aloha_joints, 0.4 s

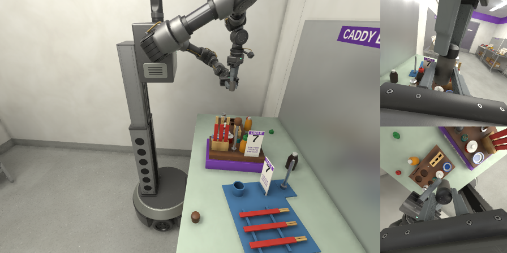R joints 122 11 -115 111 -62 23 45, 463 -83 1220, 0 1 -100, -58 -81 0, 33. L joints 62 29 -94 104 3 15 -119, 461 -81 1170, 0 -100 0, -100 0 0, 33. Torso joints 917. Base. Camera 212 -1096 1507, 1 86 -51, 100 -1 0
[1.080, 0.508, -1.641, 1.821, 0.057, 0.261, -2.085, 0.30, 2.122, 0.190, -1.999, 1.944, -1.076, 0.395, 0.788, 0.30, 0.917, 0.000, 0.000, 0.000]

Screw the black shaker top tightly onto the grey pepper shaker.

[1.079, 0.510, -1.639, 1.823, 0.059, 0.261, -2.082, 0.24, 2.077, 0.207, -1.922, 1.948, -1.160, 0.371, 1.671, 0.27, 0.916, 0.000, 0.000, 0.000]
